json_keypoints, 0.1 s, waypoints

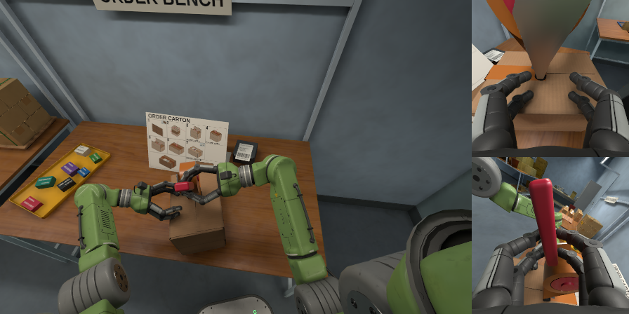R 421 64 408, 9 98 -18, 89 0 46, 15, tips 18 -17 146, 18 14 146, -18 17 146, -18 -14 146. L 483 132 231, 0 -91 -41, -100 0 0, 60, tips 18 38 146, 18 -38 146, -18 -37 146, -18 40 147. Base. Camera 105 -14 890, 63 -11 -77, -18 -98 0
{"right": {"points": [409.6, -53.5, 429.9, 405.3, 64.0, 400.0, 436.5, 64.0, 416.4], "thumb": [18.2, -17.2, 145.7], "index": [18.4, 14.0, 145.6], "middle": [-18.4, 16.7, 146.0], "ring": [-18.4, -14.5, 146.3]}, "left": {"points": [483.2, 241.3, 280.3, 443.5, 132.0, 230.7, 523.0, 132.0, 230.7], "thumb": [18.4, 37.9, 146.5], "index": [18.4, -37.7, 146.3], "middle": [-18.4, -37.0, 146.5], "ring": [-18.4, 40.1, 146.6]}, "base": [0.0, 0.0, 0.000]}

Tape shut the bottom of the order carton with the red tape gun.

{"right": {"points": [411.0, -53.3, 426.7, 412.8, 64.1, 399.9, 431.0, 64.1, 408.8], "thumb": [18.9, 10.5, 130.9], "index": [18.4, -22.2, 123.5], "middle": [-19.4, -23.6, 121.8], "ring": [-19.4, 22.2, 124.5]}, "left": {"points": [498.5, 240.5, 273.3, 458.8, 131.5, 223.2, 538.2, 131.5, 223.3], "thumb": [18.4, 38.5, 146.2], "index": [18.4, -38.0, 146.3], "middle": [-18.4, -37.3, 146.6], "ring": [-18.4, 35.1, 146.6]}, "base": [-14.8, 0.0, 0.000]}
